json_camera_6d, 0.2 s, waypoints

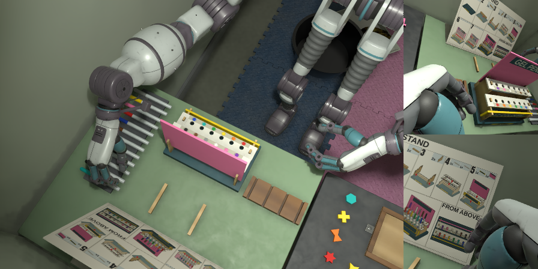R -233 106 1065, 14 64 75, -49 71 -51, 22, tips 21 37 153, 30 79 154, 5 79 155. L 318 11 1050, -65 -38 66, 51 -86 0, 40, tips 21 -28 153, 30 -88 155, 6 -88 154. Camera 1147, -1 -37 -93
{"right": {"position": [-0.233, 0.106, 1.065], "rotation": [0.859, 0.299, -0.416, -0.492, 0.707, -0.508], "gripper": 0.022, "thumb": [0.021, 0.037, 0.153], "index": [0.030, 0.079, 0.154], "middle": [0.005, 0.079, 0.155]}, "left": {"position": [0.318, 0.011, 1.050], "rotation": [-0.569, -0.337, -0.750, 0.509, -0.861, 0.001], "gripper": 0.040, "thumb": [0.021, -0.028, 0.153], "index": [0.030, -0.088, 0.155], "middle": [0.006, -0.088, 0.154]}}

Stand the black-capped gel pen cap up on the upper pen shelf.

{"right": {"position": [-0.240, 0.126, 1.090], "rotation": [0.839, 0.298, -0.456, -0.531, 0.637, -0.559], "gripper": 0.022, "thumb": [0.021, 0.036, 0.153], "index": [0.030, 0.079, 0.155], "middle": [0.005, 0.079, 0.155]}, "left": {"position": [0.318, 0.011, 1.050], "rotation": [-0.569, -0.337, -0.750, 0.509, -0.861, 0.000], "gripper": 0.040, "thumb": [0.021, -0.027, 0.153], "index": [0.030, -0.088, 0.155], "middle": [0.006, -0.088, 0.154]}}
